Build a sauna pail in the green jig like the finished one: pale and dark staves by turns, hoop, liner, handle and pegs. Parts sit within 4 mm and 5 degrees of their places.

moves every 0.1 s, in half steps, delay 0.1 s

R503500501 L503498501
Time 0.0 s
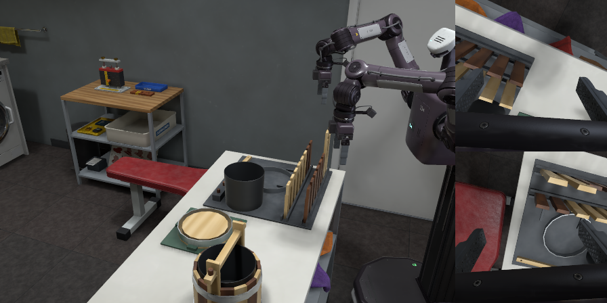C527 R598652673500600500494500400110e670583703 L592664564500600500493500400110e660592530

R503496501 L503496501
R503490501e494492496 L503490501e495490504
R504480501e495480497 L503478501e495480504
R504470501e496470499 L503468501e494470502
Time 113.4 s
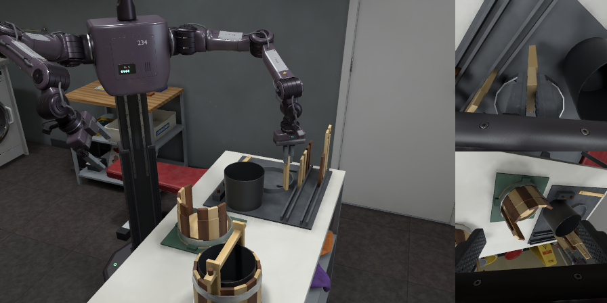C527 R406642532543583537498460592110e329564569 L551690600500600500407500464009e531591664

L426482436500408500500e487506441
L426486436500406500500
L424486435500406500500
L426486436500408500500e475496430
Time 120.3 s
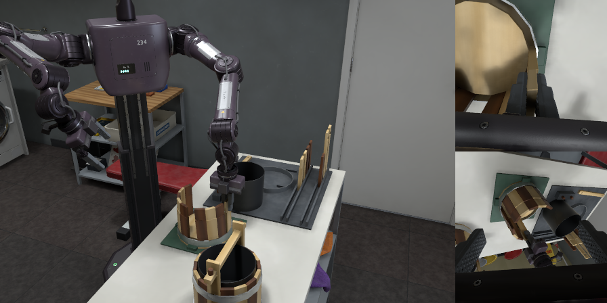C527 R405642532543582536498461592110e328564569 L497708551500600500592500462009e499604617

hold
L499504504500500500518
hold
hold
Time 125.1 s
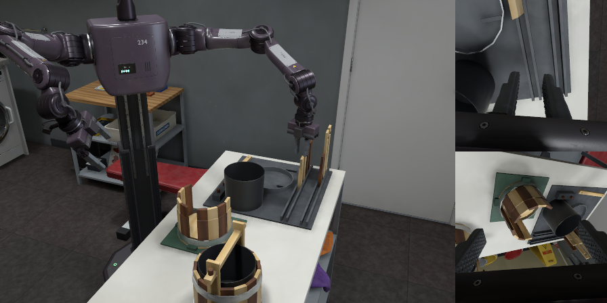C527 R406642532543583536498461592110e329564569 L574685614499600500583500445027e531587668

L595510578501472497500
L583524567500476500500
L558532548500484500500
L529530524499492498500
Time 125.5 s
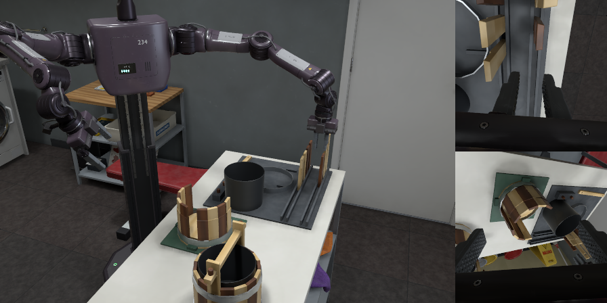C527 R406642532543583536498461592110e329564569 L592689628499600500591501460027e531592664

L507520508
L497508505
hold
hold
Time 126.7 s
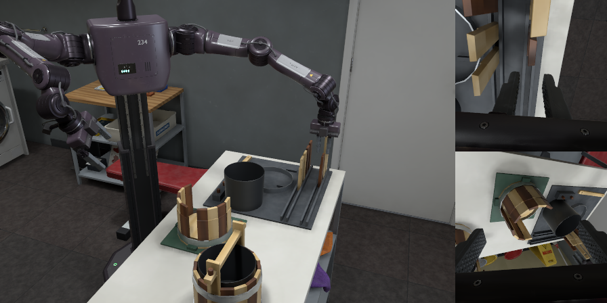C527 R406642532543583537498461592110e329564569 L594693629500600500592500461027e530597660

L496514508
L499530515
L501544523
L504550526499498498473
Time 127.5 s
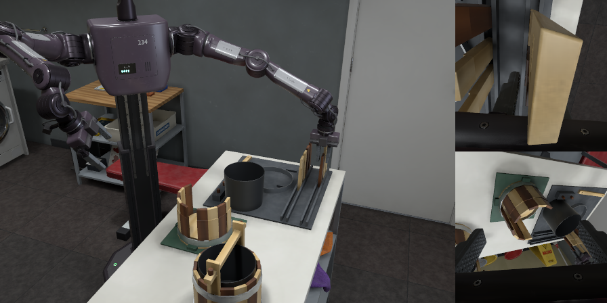C527 R406642532543583537498461592110e329564569 L596707635500600500593500462026e526607657

L494496502
hold
hold
hold
L494478502
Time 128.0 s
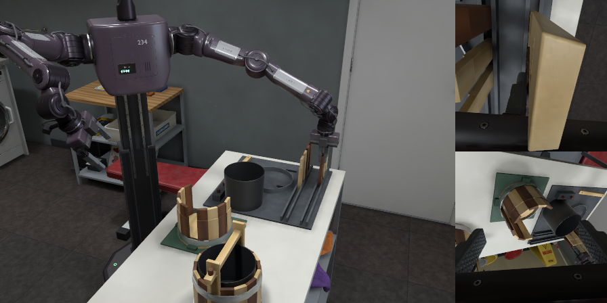C527 R406642532543583537498461592110e329564569 L596707634500600499593500462009e526608656

L492456503
L489444497500504500500
L481442487500514500500
L459450459500536500500
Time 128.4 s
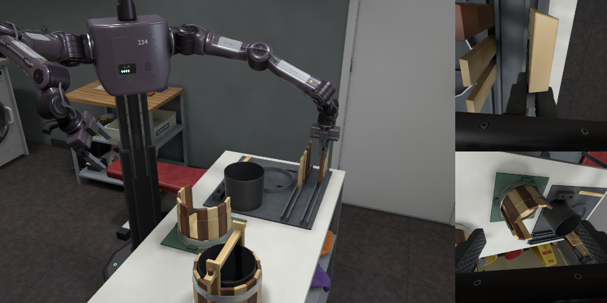C527 R406642532543583537498461592110e329564569 L595697633500600500591499458009e530598662

L438458426500558500500
L424468405502572499500
L418476399502578499500
L418482399500580500500
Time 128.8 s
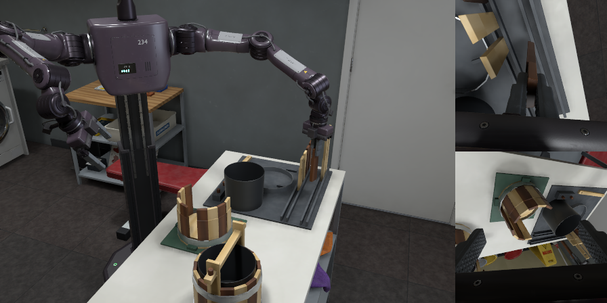C527 R406642532543583537498461592110e329564569 L582691616501600500564500423009e531592664

L417484401501582502500
L412484405501582502500
L405484409498582501500
L399484417498582501500
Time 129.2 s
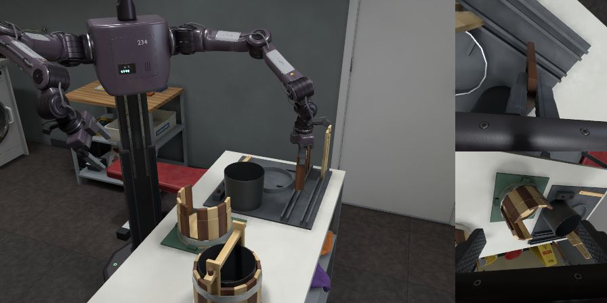C527 R406642532543583537498460592110e329564569 L564687594500600500507500400009e528588654

L393484424500582500500
L388484429500582500500
L386484436500582500500
L383486444498582501500
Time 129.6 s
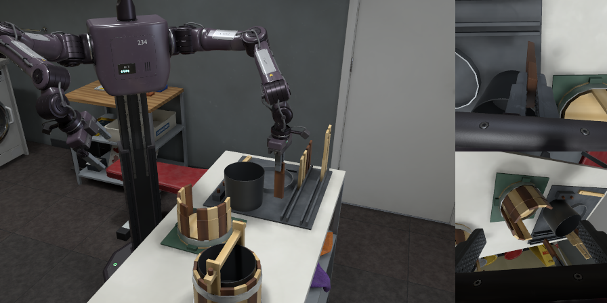C527 R406642532543583537498461592110e329564569 L541684577500600500446500416009e525584645

L379488452498582501500
L379490453500580500500
L380496455500578500500
L392510460501570502500
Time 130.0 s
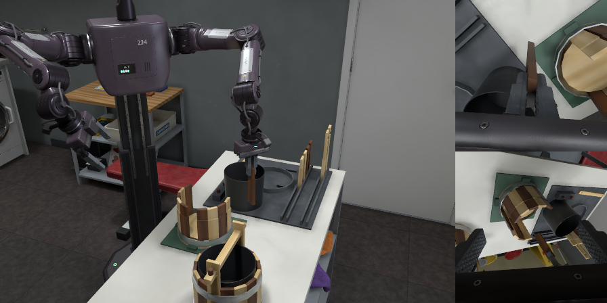C527 R406642532543583537498461592110e328564569 L511683565500600500404500471009e516580632

L412524468500558500500
L447544480498536501500
L478558490498514501500
L493552498
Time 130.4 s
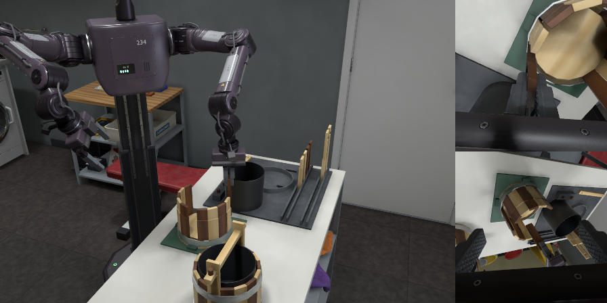C527 R405642532543582537498460592110e328564569 L498692559500600500400500500009e509584624

L497534499
L500516500
L499504503500500500500
hold
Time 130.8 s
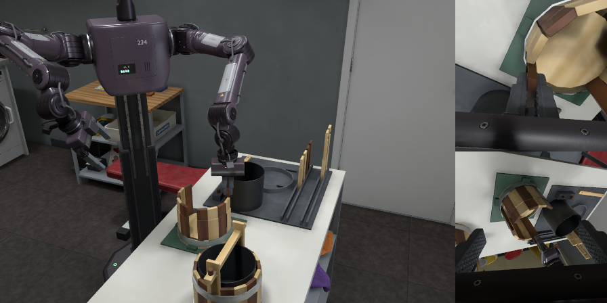C527 R405642532543582537498461592110e328564569 L497697558500600500400500500009e508587622

hold
hold
hold
L503498503
L506498504
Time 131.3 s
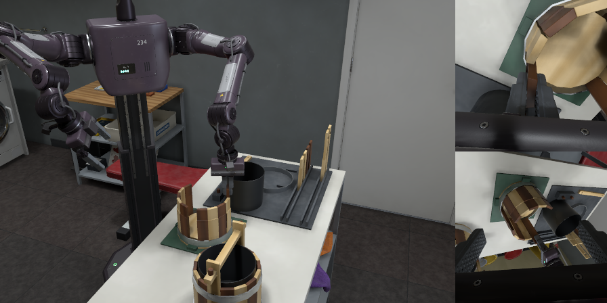C527 R405642532543582537498460592110e328564569 L498697558500600500400500500009e508587622

L506498504
hold
hold
L501502504
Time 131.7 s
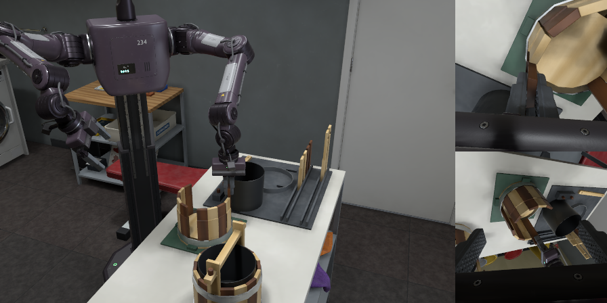C527 R405642532543582537498460592110e328564569 L498697558500600500400500500009e508587622

L500508506
L500514506
L499518504
L499524504
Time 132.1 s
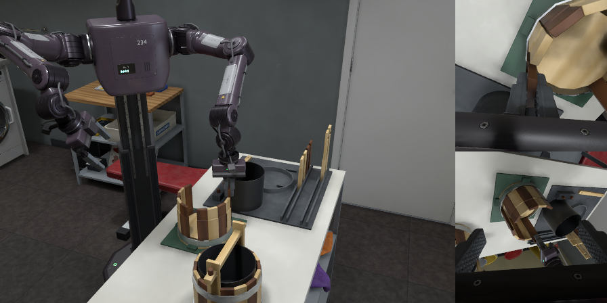C527 R405642532543582537498461592110e328564569 L498700559500600500400500500009e508589622

L501528504
L501524502
L499518504
L501508504e494520496
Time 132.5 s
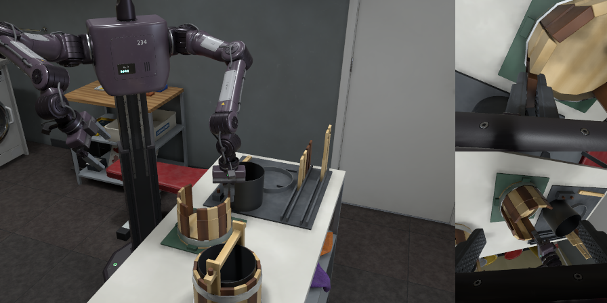C527 R405642532543582537498460592110e328564569 L498705559500600500400500500009e506593621

L501504504e494516496
hold
hold
L501504504500500500518
hold
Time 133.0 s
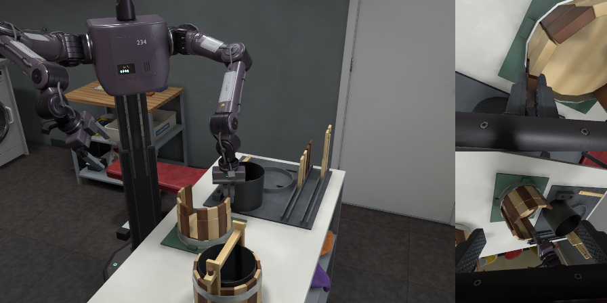C527 R405642532543582537498461592110e329564569 L498705559500600500400500500009e506594621

hold
hold
hold
hold
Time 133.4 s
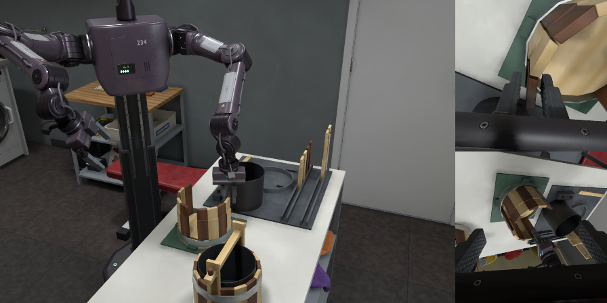C527 R405642532543582537498460592110e329564569 L499706559500600500400500500027e506594621

L499492503
L499476503
L502456506
L515434520500502500500
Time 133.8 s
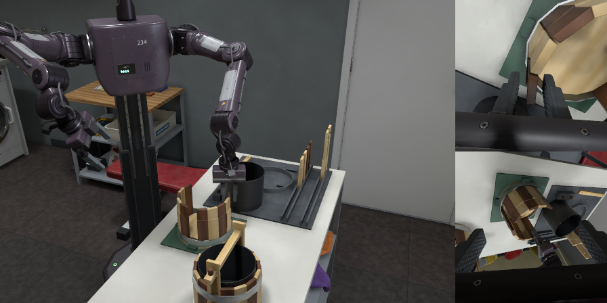C527 R405642532543582537498460592110e328564569 L499701559500600500400500500027e508591622

L535420535500506500500
L562432560500510500500
L582454583500512500500e557478578
L594472593500514500500e557494589
